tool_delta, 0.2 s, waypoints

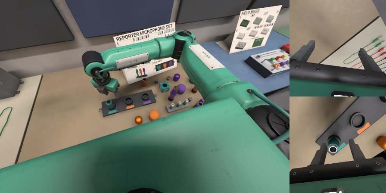R -176 449 275, 1 100 1, 96 -1 -29, 55. L -554 269 171, 0 100 -1, -58 -1 -82, 110. Base. Camera 567, 0 86 50, 100 0 0

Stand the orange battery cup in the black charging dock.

R543527504500499502500 L500500500501500501500 B500500500
